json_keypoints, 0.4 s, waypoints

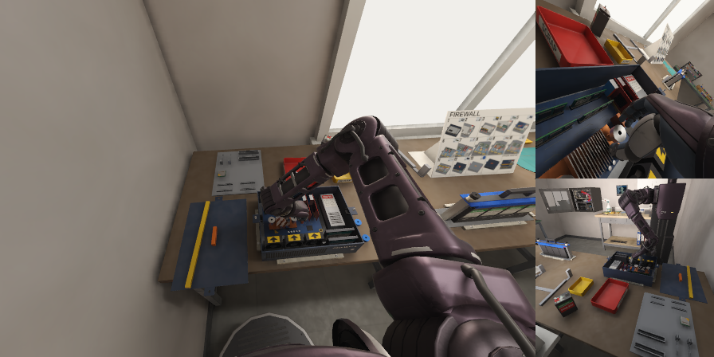R 447 -186 64, 0 0 -100, 21 -98 0, 34, tips 13 15 104, 20 63 105, 5 62 105, -8 34 55, -18 33 50. Base. Head -12 48. Camera 128 -18 660, 65 -14 -74, -21 -98 0
{"arm": {"points": [446.9, -185.7, 184.4, 440.8, -159.2, 64.5, 452.3, -212.3, 64.4], "thumb": [12.6, 15.4, 104.4], "index": [20.0, 62.6, 104.9], "middle": [5.3, 62.2, 104.9], "ring": [-8.5, 33.5, 55.3], "little": [-18.0, 32.5, 50.0]}, "base": [0.0, 0.0, 0.000], "head": [-0.211, 0.837]}

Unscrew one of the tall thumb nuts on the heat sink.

{"arm": {"points": [447.1, -185.6, 178.1, 446.4, -164.2, 58.2, 446.9, -206.4, 58.1], "thumb": [12.7, 21.8, 104.4], "index": [20.0, 56.0, 104.9], "middle": [5.3, 55.9, 104.9], "ring": [-8.5, 33.6, 54.7], "little": [-17.3, 32.2, 49.5]}, "base": [0.1, -0.2, 0.000]}
